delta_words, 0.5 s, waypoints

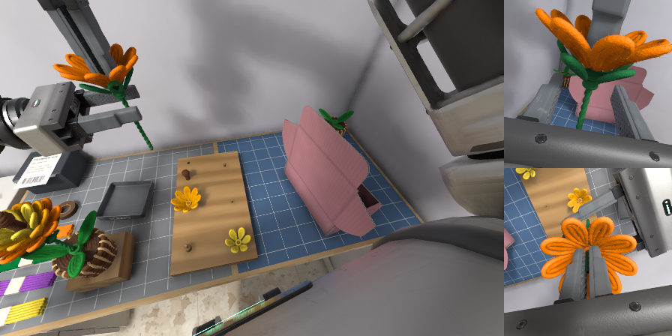R -200 115 265, 0 100 0, -99 0 -13, 5. L -193 172 268, 92 2 39, 39 0 -92, 56. Base. Head -22 52. Camera 1300, 0 78 62, 100 0 0

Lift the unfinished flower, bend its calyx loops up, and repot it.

R right 0 close 5 L left 2 up 29 away 3 B500500500 E500500
